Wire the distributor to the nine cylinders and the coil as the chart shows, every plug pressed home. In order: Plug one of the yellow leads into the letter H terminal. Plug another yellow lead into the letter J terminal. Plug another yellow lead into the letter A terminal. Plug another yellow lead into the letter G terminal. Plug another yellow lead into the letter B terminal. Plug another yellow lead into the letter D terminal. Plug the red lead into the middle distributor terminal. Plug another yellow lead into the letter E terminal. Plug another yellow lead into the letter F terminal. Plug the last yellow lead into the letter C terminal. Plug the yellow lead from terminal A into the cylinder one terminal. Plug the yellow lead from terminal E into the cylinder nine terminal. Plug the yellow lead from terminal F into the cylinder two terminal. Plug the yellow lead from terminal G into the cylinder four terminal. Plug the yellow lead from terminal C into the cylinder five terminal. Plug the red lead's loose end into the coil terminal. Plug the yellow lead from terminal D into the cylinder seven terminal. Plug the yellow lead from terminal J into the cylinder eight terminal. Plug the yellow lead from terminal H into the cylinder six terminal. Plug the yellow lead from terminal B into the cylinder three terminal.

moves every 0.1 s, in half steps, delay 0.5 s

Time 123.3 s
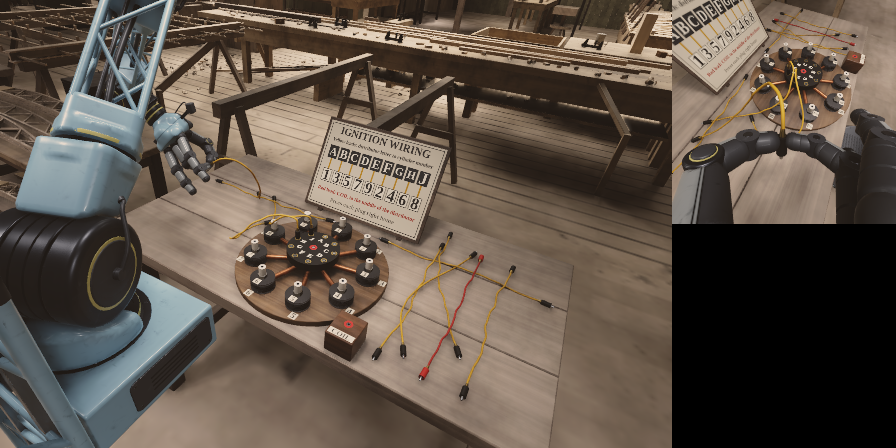C534 R421628501572569489486499401005t500483656i530595676m500511659r470595676e426506442

R553528449492506460500e415552515
R559518443492506469500e426540507
R562512443493504476500e457528505
R552512453496502484500e490522507
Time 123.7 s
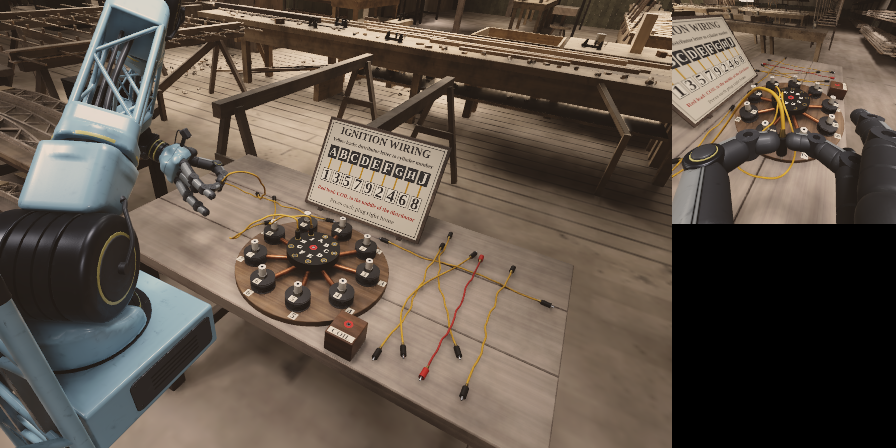C534 R430640492591536479477500403005t500483656i530595676m500511659r470595676e415523454

R536516468e506518509
R523516481499502499500e506510506
R513512488
R507508493
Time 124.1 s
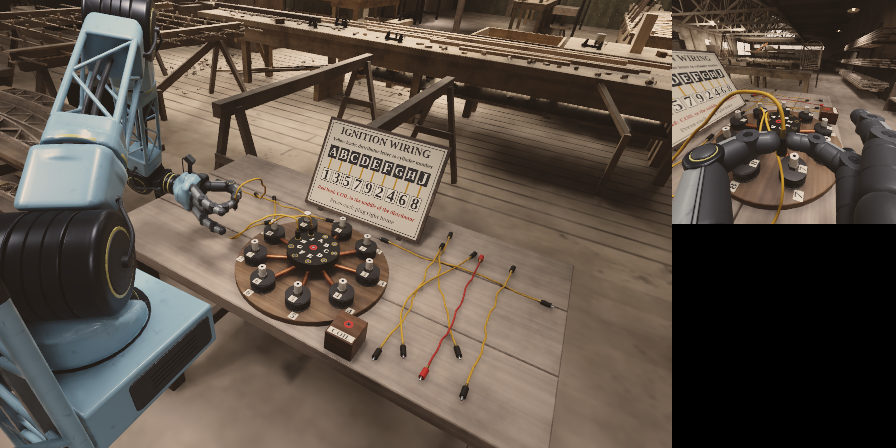C534 R442646481596507473472500404005t500483656i530595676m500511659r470595676e399534458

hold
hold
hold
hold
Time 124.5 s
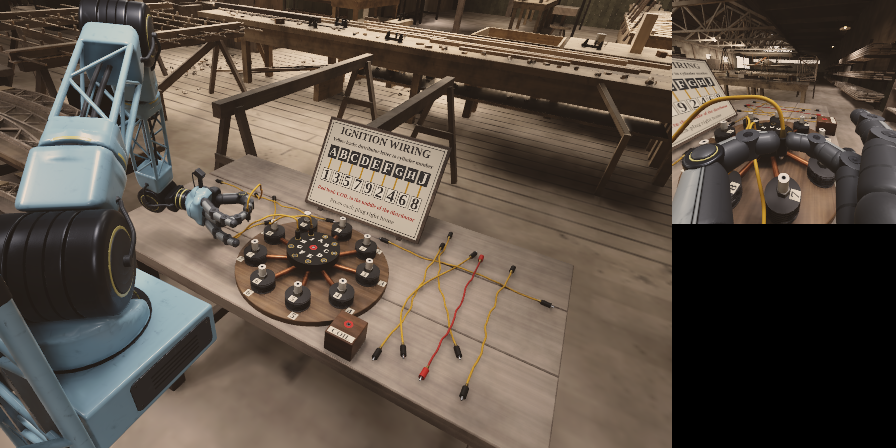C534 R451648474596500472472500404005t500483656i530595676m500511659r470595676e398538460

R501506499
R503512497
R504518496
R506522494t500515491m500476485
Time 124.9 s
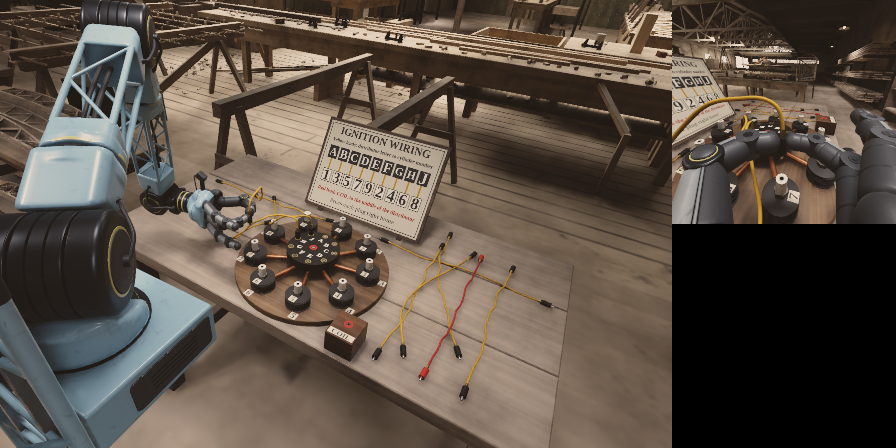C534 R451649473596500471471500404005t500483656i530595676m500511659r470595676e398539460

R506526494
R504528496
R501524499
R501520499
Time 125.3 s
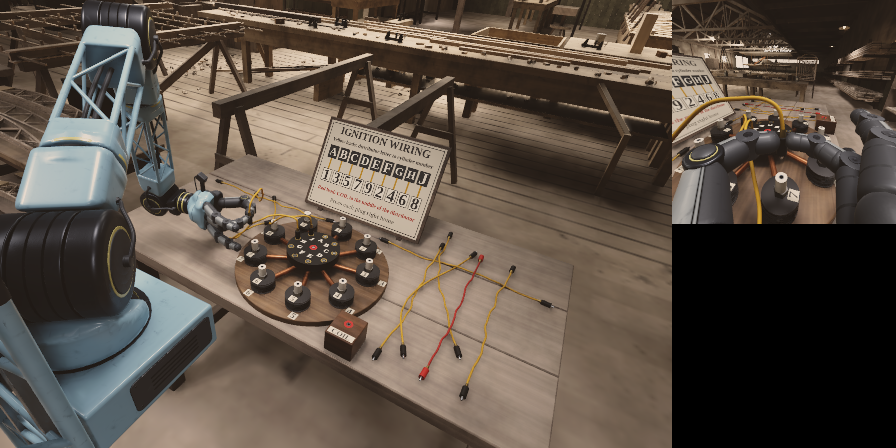C534 R452651473596500471471500404005t500483656i530595676m500511659r470595676e398540460

R500512500t500516492m500473482
R500508500
R500506500
hold
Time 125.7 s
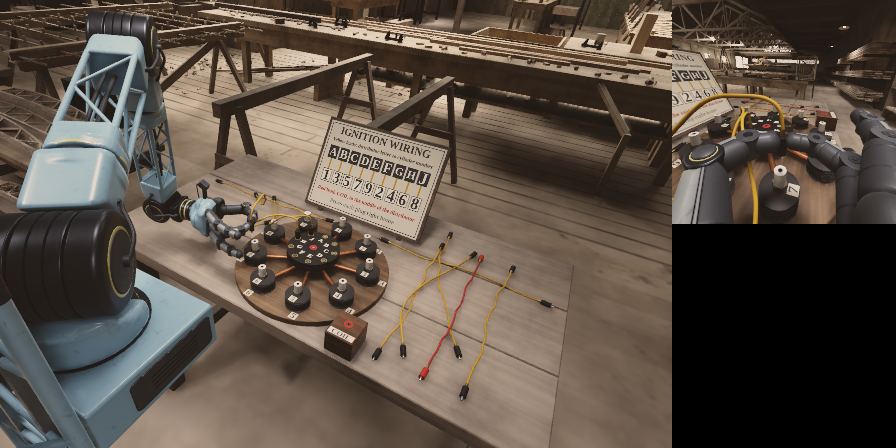C534 R453656472596500471471500404005t500483656i530595676m500511660r470595676e398544462

hold
Rt500517490
hold
hold
